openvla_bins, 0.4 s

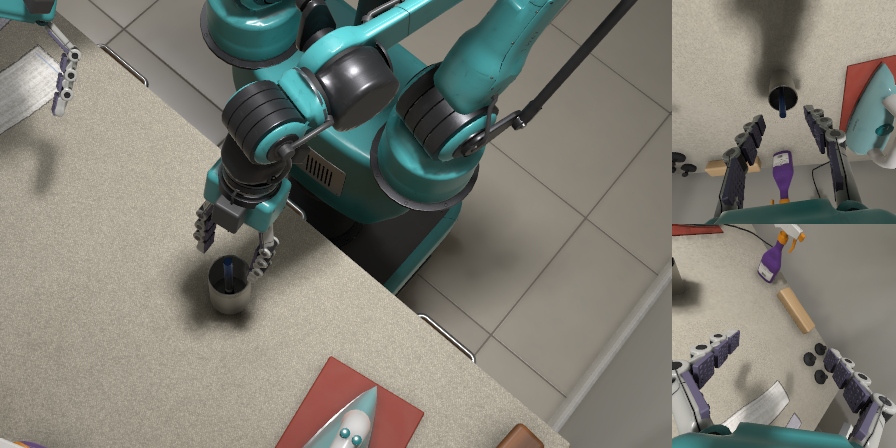R -392 -138 1069, -25 91 32, -90 -10 -42, 116. L -129 36 1125, -22 54 81, 86 51 -10, 60. Camera 2080, 10 -35 -93

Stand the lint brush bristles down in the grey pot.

128 128 128 128 128 128 255 138 103 87 128 128 128 131
